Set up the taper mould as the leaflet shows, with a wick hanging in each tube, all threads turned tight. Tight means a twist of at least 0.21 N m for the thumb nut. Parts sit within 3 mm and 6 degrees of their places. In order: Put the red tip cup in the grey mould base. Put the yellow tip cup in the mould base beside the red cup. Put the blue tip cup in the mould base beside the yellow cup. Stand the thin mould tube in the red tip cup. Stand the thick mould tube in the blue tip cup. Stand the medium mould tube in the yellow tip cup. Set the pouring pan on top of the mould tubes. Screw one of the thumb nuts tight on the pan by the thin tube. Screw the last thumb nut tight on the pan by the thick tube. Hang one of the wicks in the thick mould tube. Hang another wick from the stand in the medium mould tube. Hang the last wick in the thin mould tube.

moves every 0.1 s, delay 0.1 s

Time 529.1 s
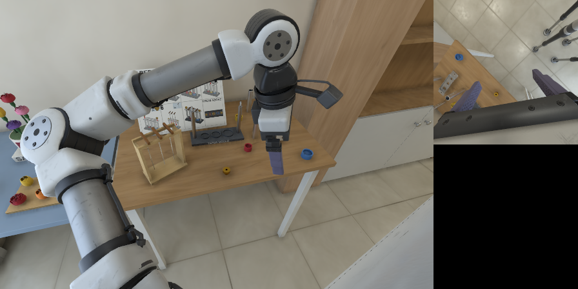C543 R539576333528596501469511406110e440554316 E471543

hold
R500497500
R500491500e500491500
R500482500e500482500
R500475500e500475500
R500473500e501474500
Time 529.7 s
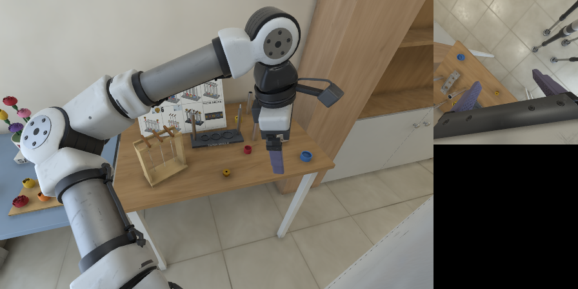C543 R539575333528596501469511406110e440555316 E471543

R500474500e501475500
R500479500e500479500
R500487500e499485500
hold
hold
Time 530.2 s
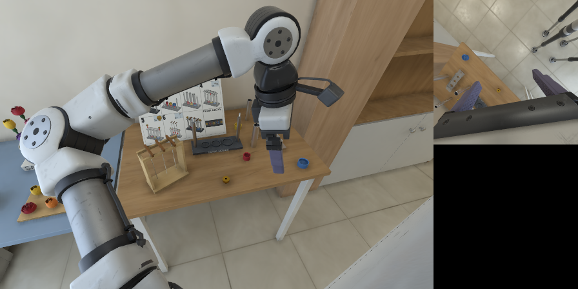C543 R539575333528596501469511406110e440554316 E471543

hold
hold
hold
hold
R498500501500498500500
R494501505500494500500
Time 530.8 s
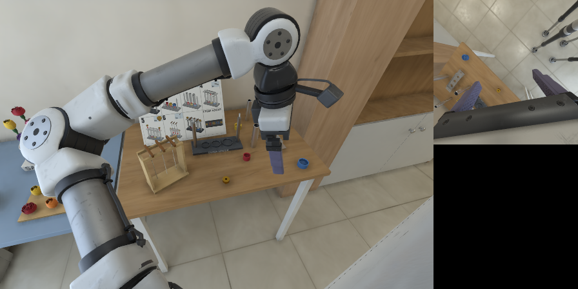C543 R539575333528596501469511406110e440554316 E471543

R487503510501489500500
R479504514501483500500
R471505518501477499500
R464506521502471499500e473501474
R456507523502466498500e470504469
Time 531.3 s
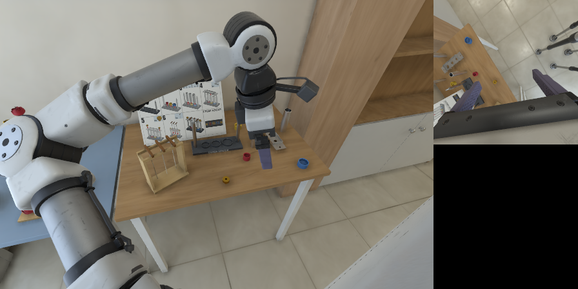C543 R529577340527596511496512401110e433553310 E471543

R449507524503463498500
R442507522503460497500
R437506519504457496500
R432506515505455495500
R430505511506455494500
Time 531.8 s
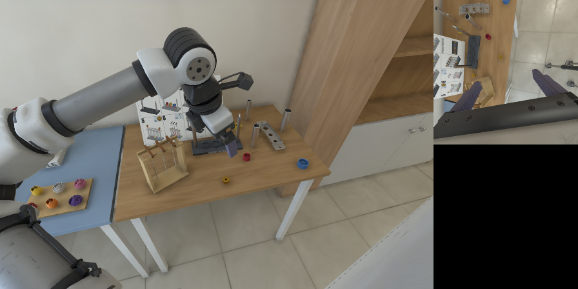C543 R501581350518593532561515422110e418555290 E471543

R429504505506456494500
R430503500507458494500
R433503495508460494500e488500443
R438503492508463494500e492499445
R444502489508466494500e496499449
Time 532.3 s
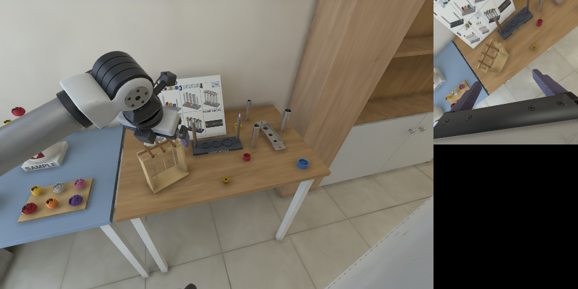C543 R466583351497587549598511486110e408556261 E471543

R450501487507470494500e499500455
R458500487507475495500e501500462
R467500488506480497500e502499470
R476501490504486498500e502500478
R485500494503491499500e502499486
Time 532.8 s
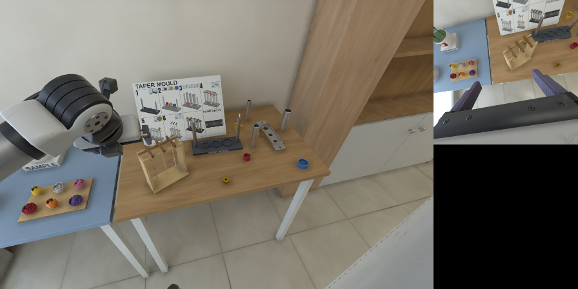C543 R444583345481582555595502531110e407556240 E471543

R492500497
R498500499
hold
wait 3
B502497498
B504491495
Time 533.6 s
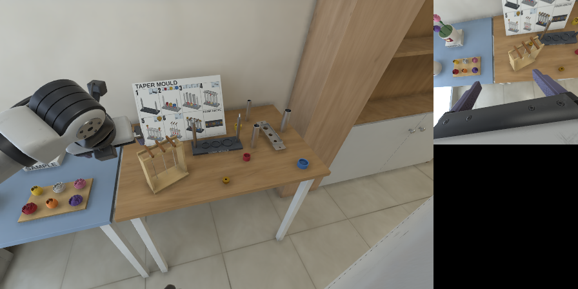C543 R441583343478581555593500536110e408556236 E471543

B507484491
B509478487
B512472483
B514467481
B516463479
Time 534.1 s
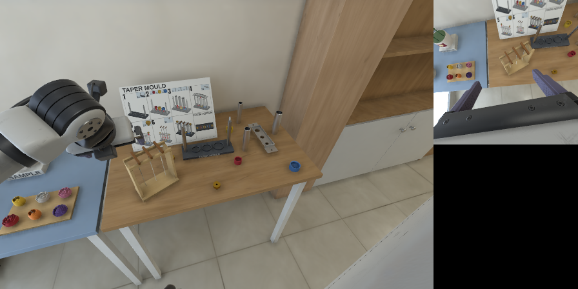C543 R441583344478581555593500536110e408556236 E471543

B517460477
B518457474
B518455473
B519454473
B519455474
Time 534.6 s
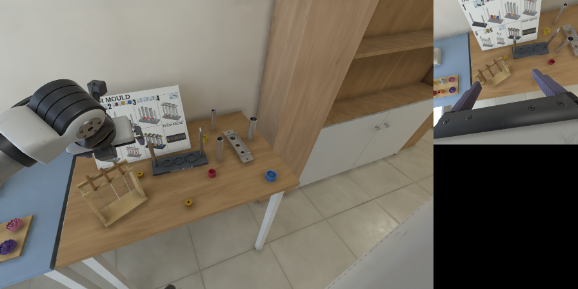C543 R441583343478581555593500536110e408556236 E471543

B518456475
B517459476
B516461477
B515465479
B513470482
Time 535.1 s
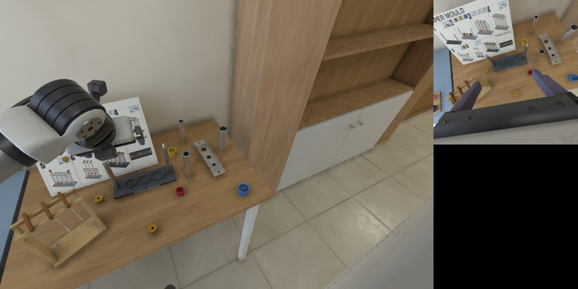C543 R441583343478581555593500536110e408556236 E471543

B511475485
B508481489
B505487492
B503494496
hold
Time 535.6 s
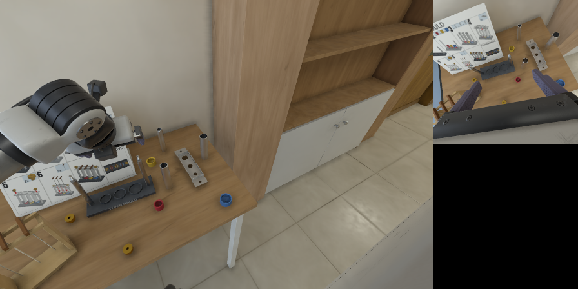C543 R441583343478581555593501536110e408556235 E471543

hold
hold
hold
hold
hold
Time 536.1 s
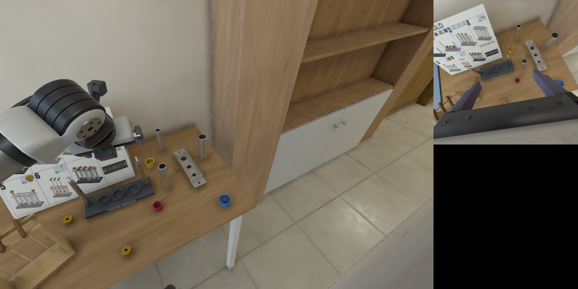C543 R441583343478581555593500536110e408556236 E471543

hold
E512503
E538508
E573515
E602521
E614524
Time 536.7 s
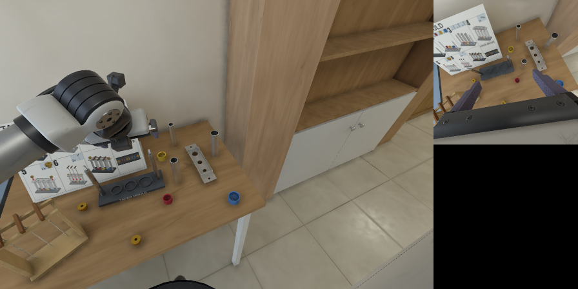C544 R454583350485581557597500526110e409556247 E477544

E605522
E577516
hold
hold
hold
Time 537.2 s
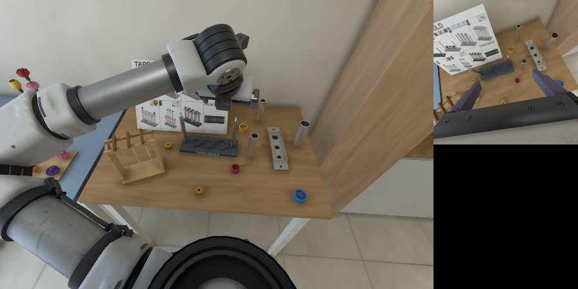C550 R513581361513581558598500478110e426554290 E504550

hold
hold
hold
R500502500500500500460
R502510501500500500460
R504521503499500500460
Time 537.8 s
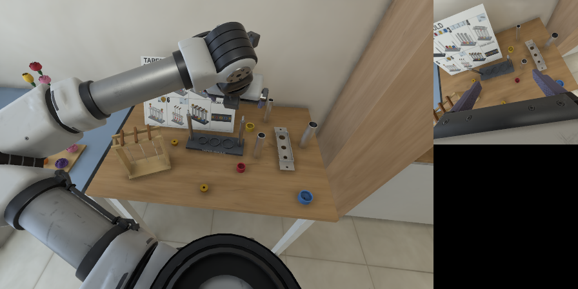C550 R516582361514581557597500476110e427554292 E506550

R506535505497499501500
R507546506496498501460
R509553506496498501468
R509556505495498501500
R509556503495498501500
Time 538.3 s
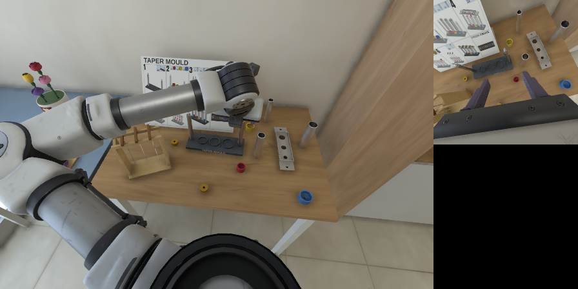C550 R520603364511584553598500478064e429559298 E506550

R508556502495498501500
R507556502495498501500
R508556502495498500500
R508556501495498500500
R508555501495498501500
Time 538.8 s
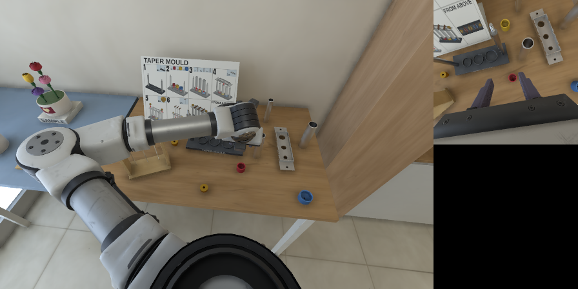C550 R524631365509588546598500482054e433571307 E506550

R507548501
R506539501498499500500
R503522501499500500500
R501508500
hold
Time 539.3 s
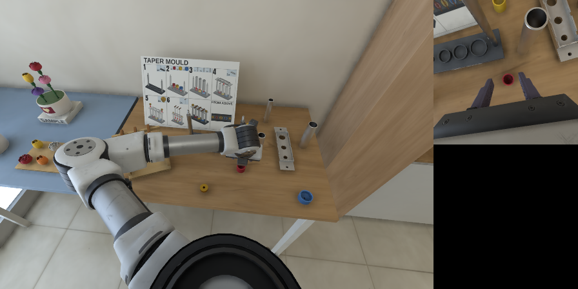C550 R527650365507591542599500483054e438583312 E506550

hold
hold
R500509500
R500520499
R500528498
R500530499500499500500
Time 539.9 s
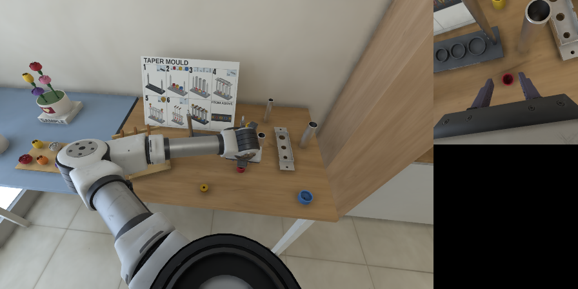C550 R526654365507591542599500483054e438585312 E506550

R500526500
R500520500
R500510500
hold
R500500500
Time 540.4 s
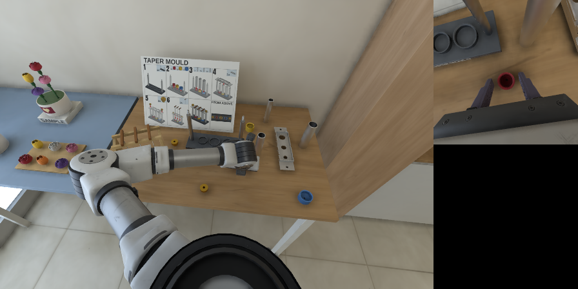C550 R526665365507591542599500484054e439592311 E506550

hold
hold
R500500500500500500476
hold
hold
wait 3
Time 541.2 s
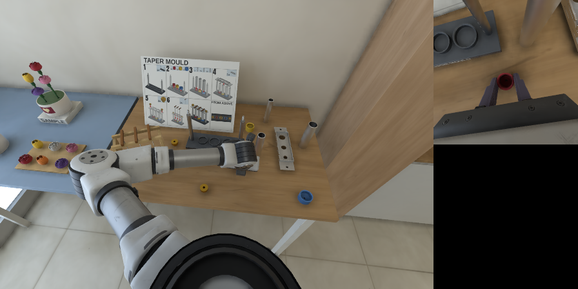C550 R526665365507591542599500484033e439592311 E506550

hold
R500500500500500500496
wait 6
R499491500
R498484501500499500500
R493482505500494500500
R488487509499488500500
R482491514500483500500
R477493517500481500500
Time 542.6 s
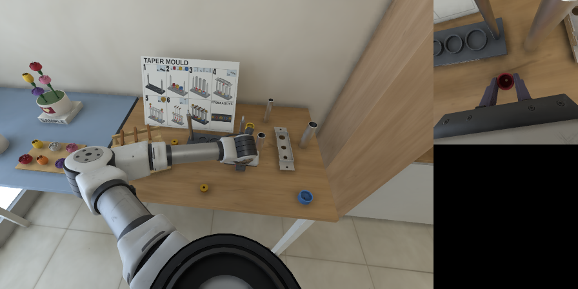C550 R524659366504591542600500491033e438589311 E506550

R474493519500480500500
R474493519500479500500
R475493518500479500500
R475493518500479501500
R475493518500479501500
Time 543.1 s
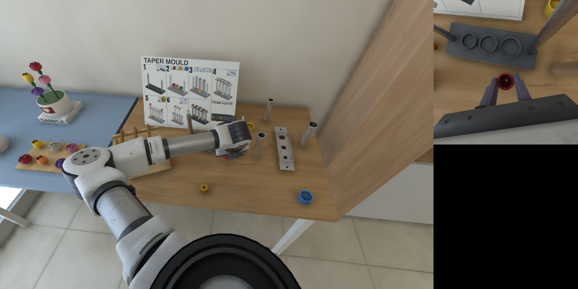C550 R512656375489591541596499526033e438590311 E506550

R477494518500479500500
R477495518500479500500
R478495519500479500500
R479494520500480501500
R479494521500480501500
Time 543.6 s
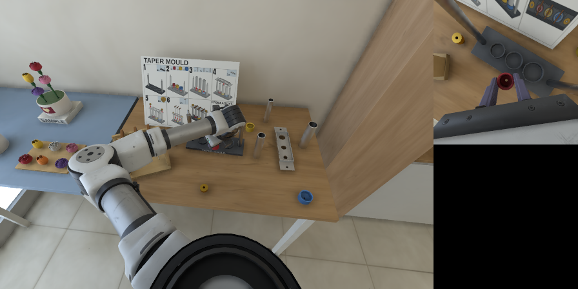C550 R500653385475591534580500559033e440590313 E506550

R479494522500479500500
R480494522500479500500
R482495520500480500500
R485498517501482501500
R489504512501487501500
